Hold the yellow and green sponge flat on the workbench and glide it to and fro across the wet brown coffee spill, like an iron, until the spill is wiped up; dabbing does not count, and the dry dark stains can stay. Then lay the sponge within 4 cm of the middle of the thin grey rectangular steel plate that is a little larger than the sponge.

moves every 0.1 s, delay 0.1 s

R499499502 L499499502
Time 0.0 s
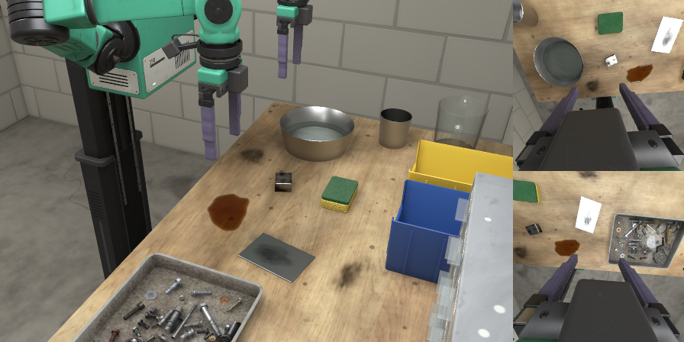C533 R484614443500600500460500408080e411561457 L517613526500600500460500408080e509565599

R495504502500504500500
R490511502500511500500
R482521503500515500500
R474530504500516500500
R472535505500515500500
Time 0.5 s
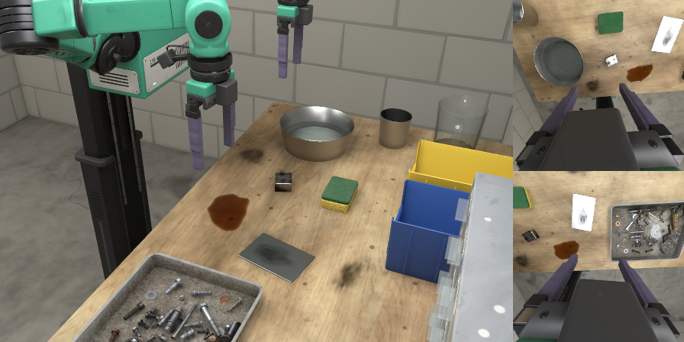C533 R477623443500600500443500418080e403569455 L517613526500600500460500408080e509565600

R473535505500514500500
R475534506500513501500 L500500501
R481531508500511501500e493582496 Le500500499
R484529509499510501500e497571505
R483531509499512501500e492549512
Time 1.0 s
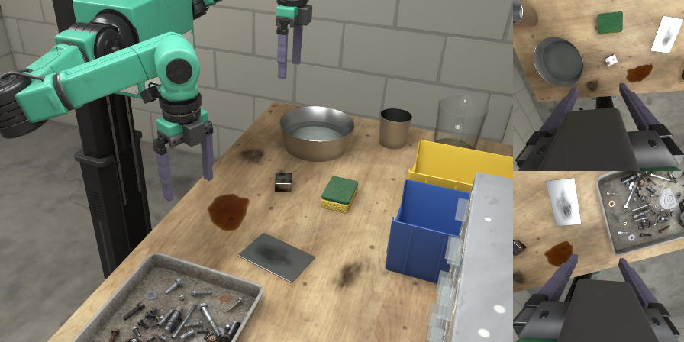C533 R466641446501600500425501434080e395605452 L517613526500600500460500408080e509565599

R487536514500514501500
R495537519500514501500
R508527520500512501500
R519515518500510500500
R523510516500510500500e517482488
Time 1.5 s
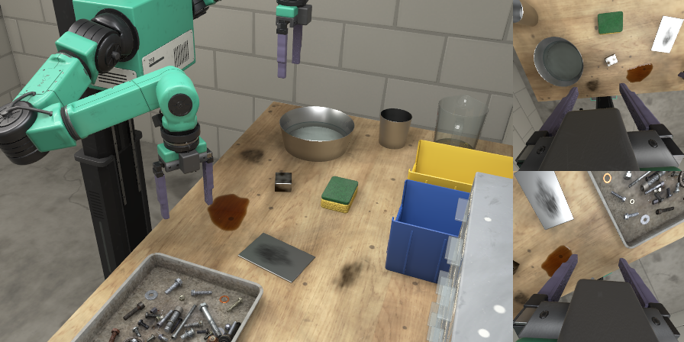C533 R467657455500600500412500453080e394611454 L517613526500600500460500408080e509565599

R526507516500511500500e527507494
R530504517500511499500e535524499
R533502519500511499500e540525502
R538501521500513500500e545518503
R544501523500515500500e551517508
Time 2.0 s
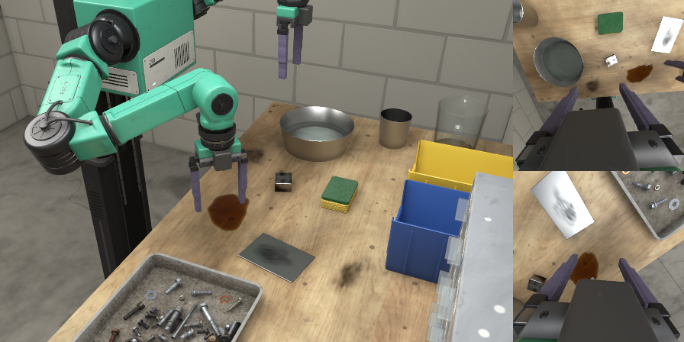C533 R484660465499600500403499474080e414619454 L517613526500600500460500408080e509565599

R546501524500516499500
R546502524500516499500
R545502524499516499500
R545503524499516499500
R545504524500516499500e543495521
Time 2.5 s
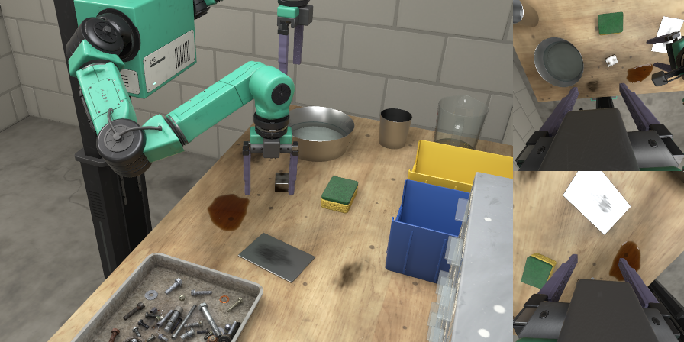C533 R510662478499600499400499505080e441626464 L517613526500600500460500408080e509565599

R545504524501516499500e540484517
R545505523500516498500e538479518
R545506522500516498500e537481525
R544507522501515499500
R542507523501513499500
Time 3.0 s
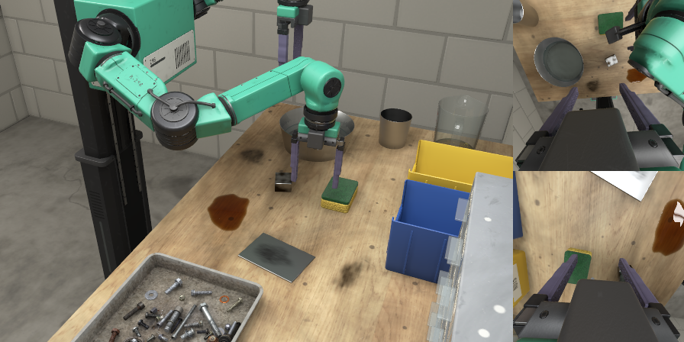C533 R535665491499600500406499534080e463616479 L517613526500600500460500408080e509565599

R534507520500508498500
R524505514
R512503506
hold
hold
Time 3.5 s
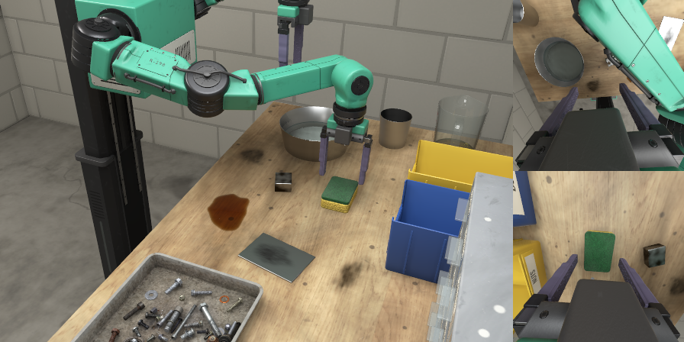C533 R547667497500600499408500540080e472610493 L517613527500600500460500408080e509565600

hold
hold
hold
R497500502
R496499502
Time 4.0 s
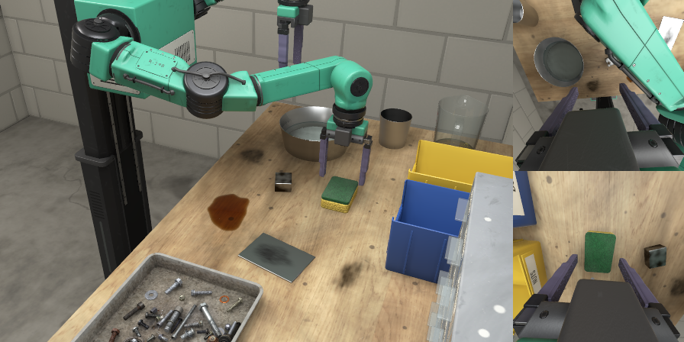C533 R547667497500600500408500540080e472610493 L517613526500600500460500408080e509565600

hold
hold
hold
hold
R498505499504500499500
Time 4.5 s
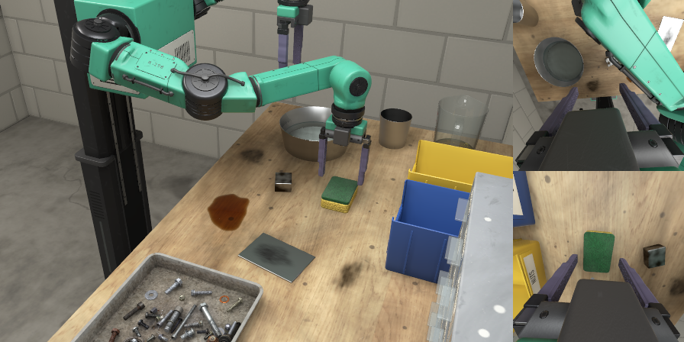C533 R546667497500600500408500540080e472611492 L517613526500600500460500408080e509565600

R499511498507501497500
R499517498508501496500
R499521500508500496500
R499519501505500497500
R499513502502500499500
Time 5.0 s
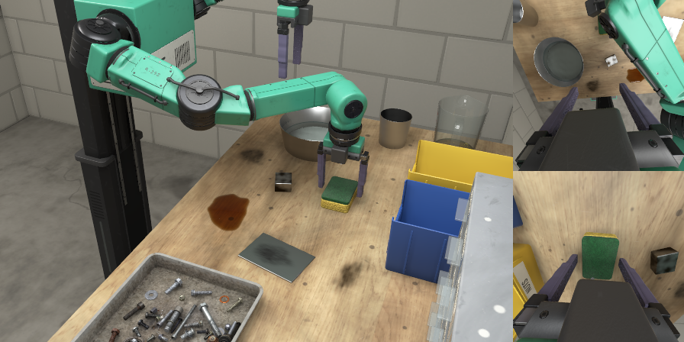C533 R547676496506599513409500541080e468616489 L517613526500600500460500408080e509565600

R499507502
hold
hold
R498498500500500500462
hold
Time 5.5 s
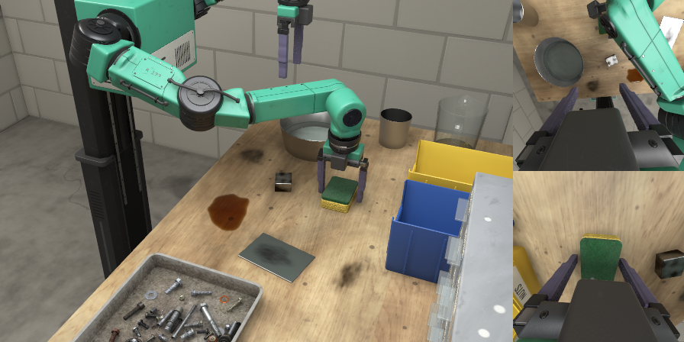C533 R547678497505599513409499541080e469616490 L517613526500600500460500408080e509565600

hold
hold
hold
hold
hold
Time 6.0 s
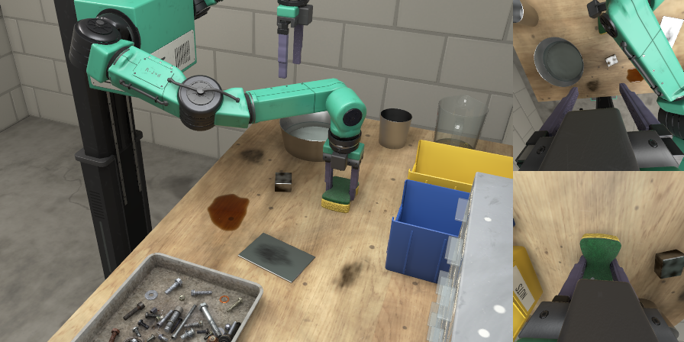C533 R547678497505599513409499541044e469616490 L517613526500600500460500408080e509565600

hold
R496491500500497500500
R493481499500494500500
R483474496500490499500
R471473492500486500500e480504468
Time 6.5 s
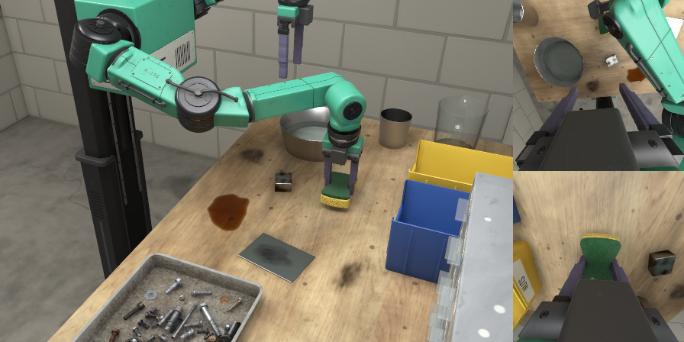C533 R544672496505599513405500533044e466617485 L517613526500600500460500408080e509565600

R459480488500485500500
R453489486500485501500
R450496486501485501500
R451502486501484501500
R454511487500484501500
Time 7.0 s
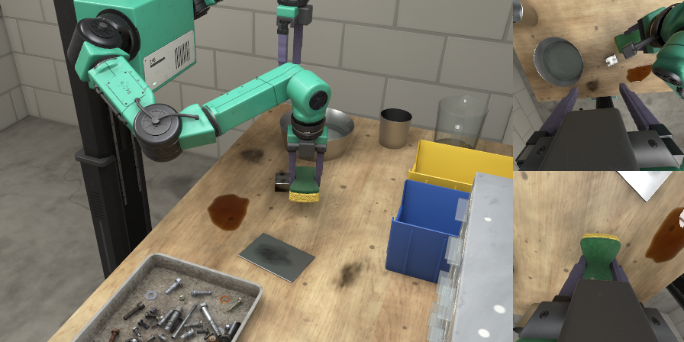C533 R520666488502599514400501504044e447622466 L517613526500600500460500408080e509565600

R459519489500485501500
R471523492500485501500
R483524496500485501500
R492520498500487501500
R497513500500490501500
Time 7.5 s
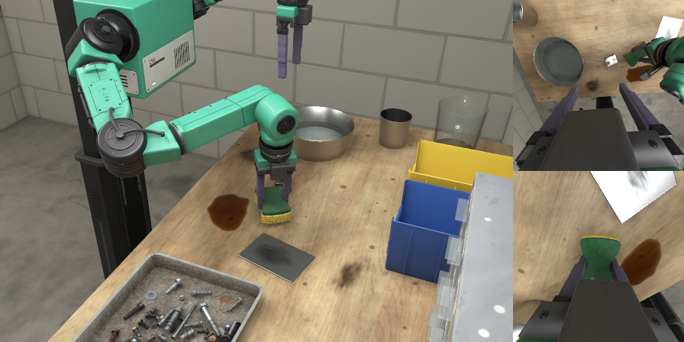C533 R507678484497599514403500477044e436625461 L517613526500600500460500408080e509565599

R499506501500494501500
hold
hold
hold
R489501499
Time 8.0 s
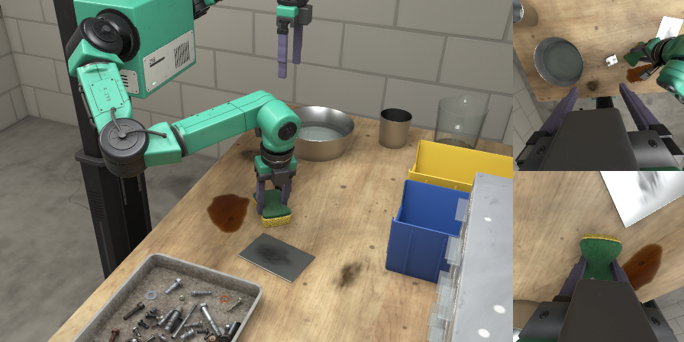C533 R507679484496599513404500471044e436626462 L517613526500600500460500408080e509565599

R479501496e480495490
R469501492
R462501490
R458501489
R457501489
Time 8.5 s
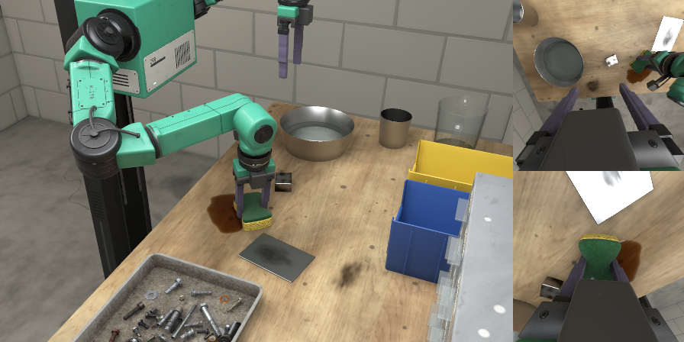C533 R491679479497599513404500471044e420621455 L517613526500600500460500408080e509565600

R458501489
R461501491
R465501498
R472500505 L499499501
R491501512
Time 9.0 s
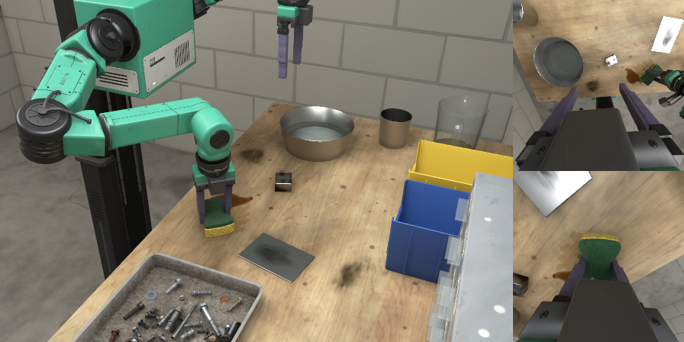C533 R473679476496599513404500471044e403609451 L517613526500600500460500408080e509565599

R511501518
R527501519
R537500516
R542500514
R540501514
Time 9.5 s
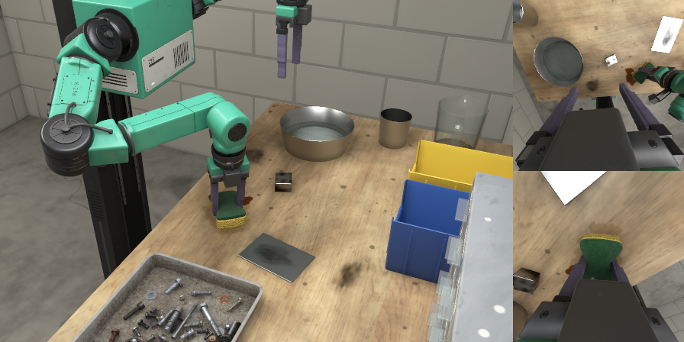C533 R487679484495599513404499471044e418622455 L517613526500600500460500408080e509565599

R533500517
R522500519
R501500516
R481500510
R468500501
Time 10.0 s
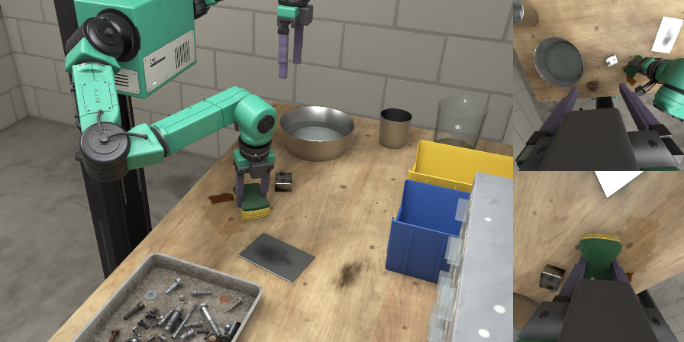C533 R493679491495599513404499471044e425626458 L517613526500600500460500408080e509565599

R461500494
R458501490
R459501490
R464500496
R472500505
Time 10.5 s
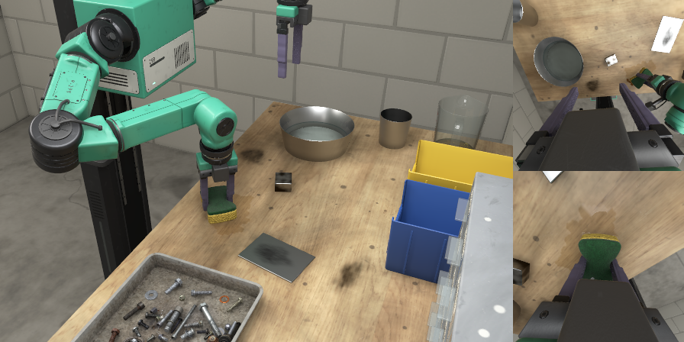C533 R473679487496599513404500471044e406614452 L517613526500600500460500408080e509565599

R493501513
R514501519e521520504
R532500520
R544500517
R548501516
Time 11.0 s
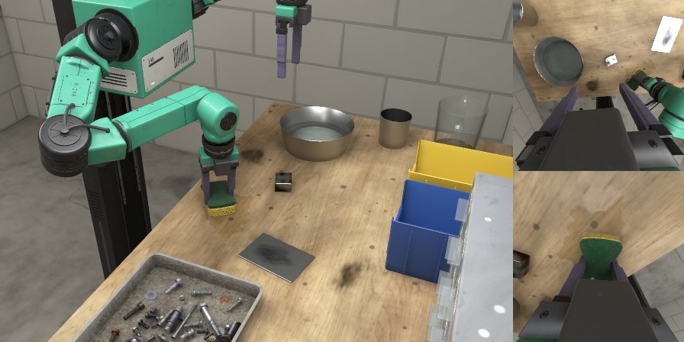C533 R482679494495599513404499471044e417623456 L517613526500600500460500408080e509565599

R547500515
R538500512
R528500509
R515500506
R505500503
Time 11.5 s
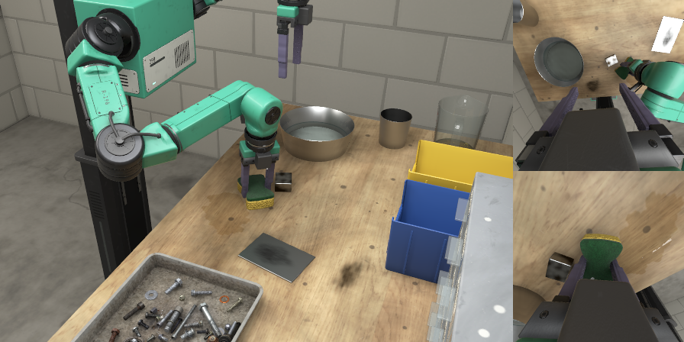C533 R499679500494599513404498471044e434629463 L517613526500600500460500408080e509565599

R501500501
hold
R501499501500500499500
R501492500500499499500
R501482496500496499500
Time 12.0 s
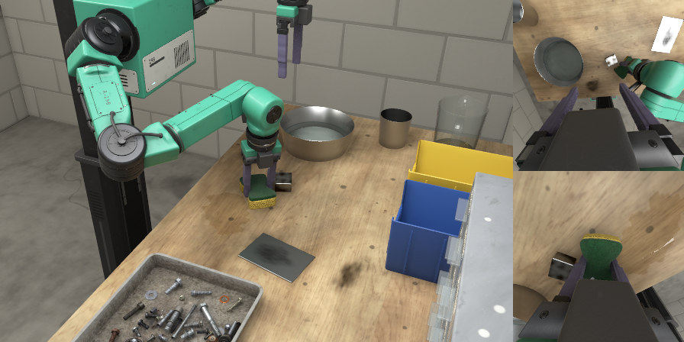C533 R499678500495599513405500470044e434628463 L517613526500600500460500408080e509565599

R502474486500492500500
R502471475500489500500e504479488
R503477464500488500500e501475486
R505486456500488500500e499481490
R506493452500488500500
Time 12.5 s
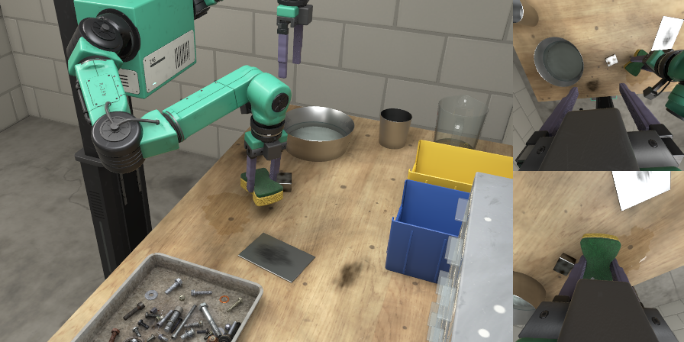C533 R502666484493599512412500452044e435619457 L517613526500600500460500408080e509565599

R507498451500488500500
R506500452500488500500
R506501452499488500500
R506507454499487499500
R505514458499487499500
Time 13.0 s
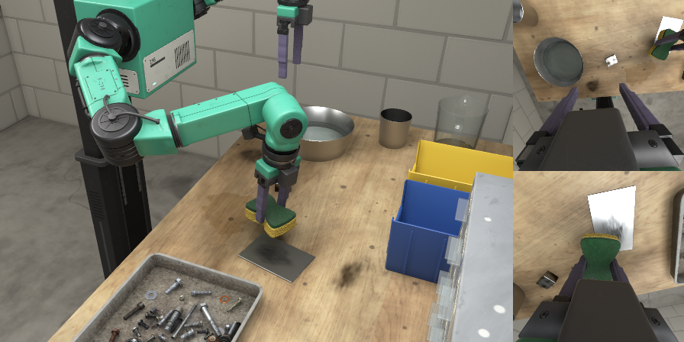C533 R506667457490599512426501433044e437615457 L517613526500600500460500408080e509565600

R503519469499488500500
R502521483499488500500
R501518493498489499500
R499512499498492499500
R499506501499496500500
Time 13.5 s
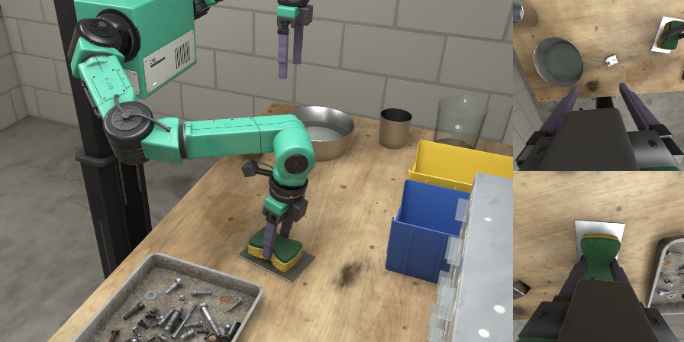C533 R507677447489599509441500419044e441616459 L517613526500600500460500408080e509565600

hold
R499500501
hold
R499500501500500500536
hold
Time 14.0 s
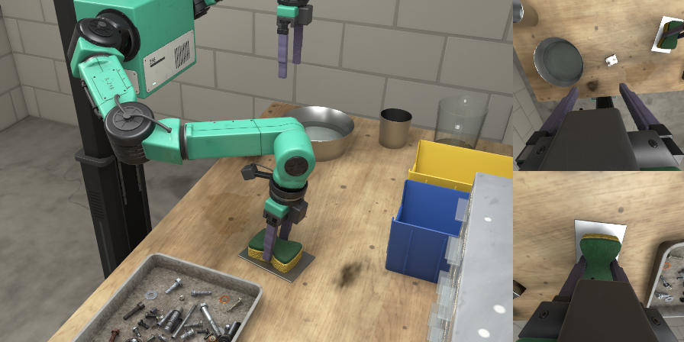C533 R507677447488599508442500419050e441616459 L517613526500600500460500408080e509565600

hold
hold
R499497501
R500491501
R501482500
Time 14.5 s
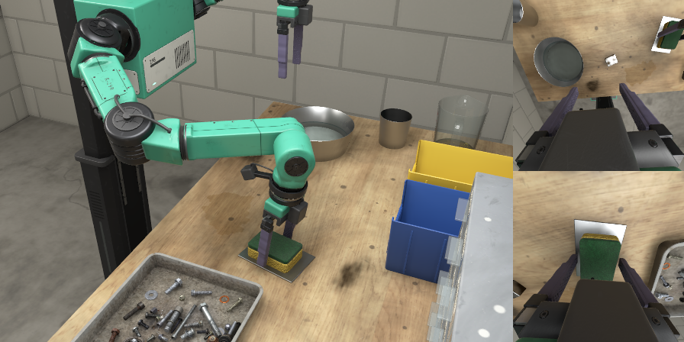C533 R507676447488599509442500419080e441616459 L517613526500600500460500408080e509565600

R501470500
R499461501
R492459506e494484492
R485463511500500500500e486481488
R484472511e486484490
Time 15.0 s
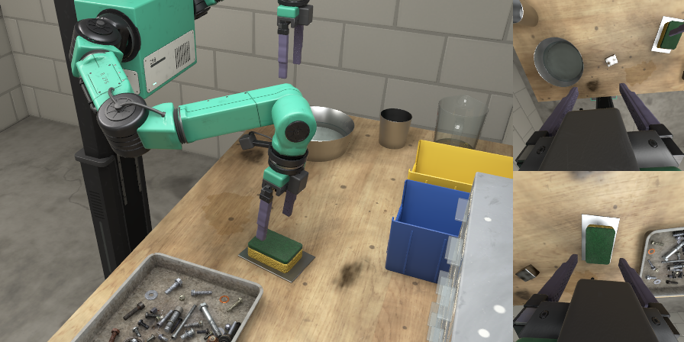C533 R505657449489599508442500419080e438608455 L517613526500600500460500408080e509565600

R487481509e491486493
R493491505
R498497502
hold
hold
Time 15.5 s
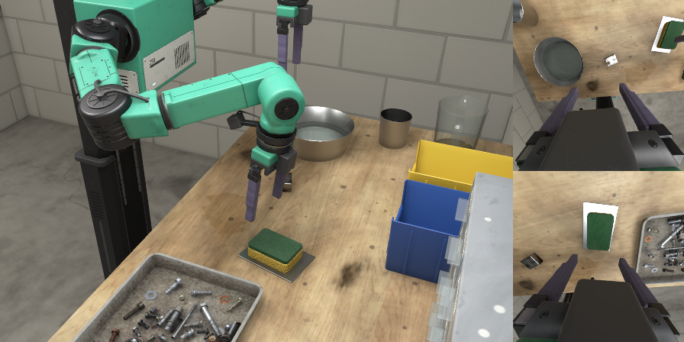C533 R502653451488599508442500419080e435605453 L517613526500600500460500408080e509565599

hold
hold
R499499502
R500499502
R500499502
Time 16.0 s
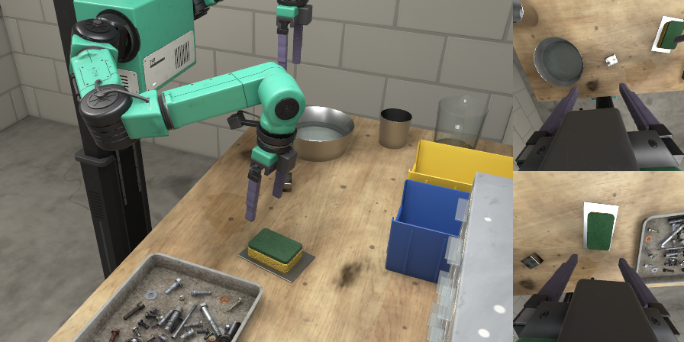C533 R502653451488599509442500419080e435605453 L517613526500600500460500408080e509565599

hold
hold
hold
hold
hold
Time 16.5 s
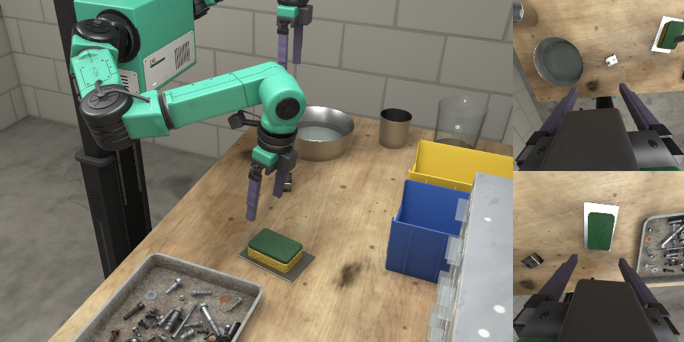C533 R502652451488599508442500419080e435605453 L517613526500600500460500408080e509565599

hold
hold
hold
hold
hold
